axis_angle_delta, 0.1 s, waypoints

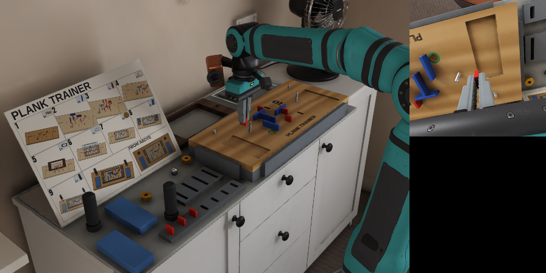R 511 63 137, 0 1 -100, -41 91 1, 6. Camera -563 661 792, 79 -35 -50, -42 -91 -3

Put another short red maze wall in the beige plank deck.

position: 7.5 -8.7 1.3; rotation: -0.94 -0.12 -0.31 0.7; gripper: 0.0
